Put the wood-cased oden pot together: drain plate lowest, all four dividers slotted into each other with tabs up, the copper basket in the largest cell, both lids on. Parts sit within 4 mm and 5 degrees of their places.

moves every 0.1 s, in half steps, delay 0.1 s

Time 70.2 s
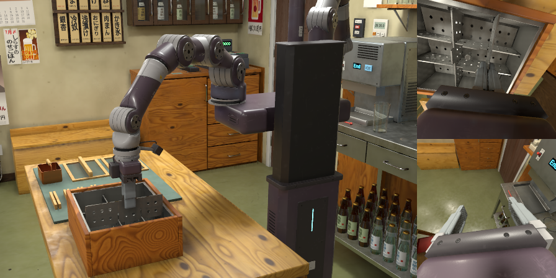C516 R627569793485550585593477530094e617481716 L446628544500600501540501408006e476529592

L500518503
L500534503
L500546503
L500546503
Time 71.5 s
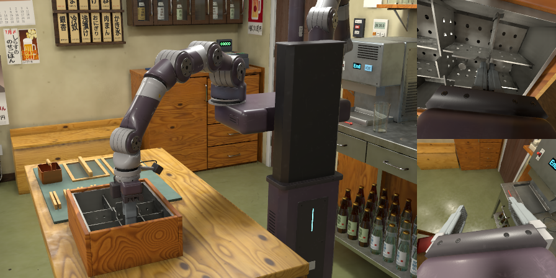C516 R627569793485550585593477530094e617481716 L446641544501600501540500408015e474540590

hold
hold
hold
hold
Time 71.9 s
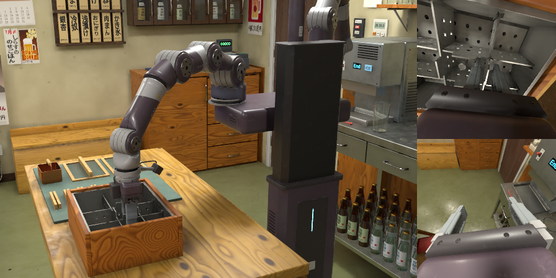C516 R627569793485550585593477530094e617481716 L446641544501600501540500408026e474540590

L502486501
L500472503
L497448503
L486428504499496502504
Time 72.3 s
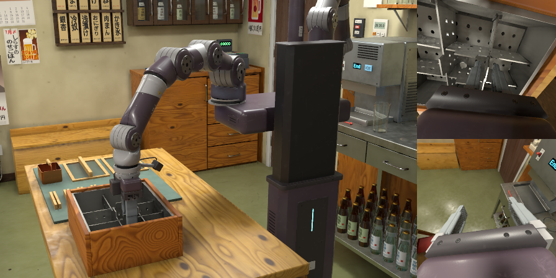C516 R627569793485550585593477530094e617481716 L445636544501600501540500408026e474536590

L454420509500486503500
L419426516501478506500
L389454525493470515500
L372484532485466524500
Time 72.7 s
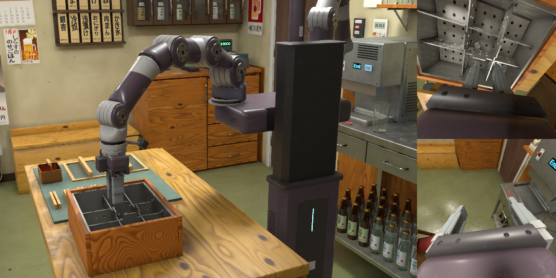C516 R627569793485550585593477530094e617481716 L434623546497600499550501414030e472530594

L365496544479466532500
L369498555478466536500
L376498566484466536500
L382498577493468531500
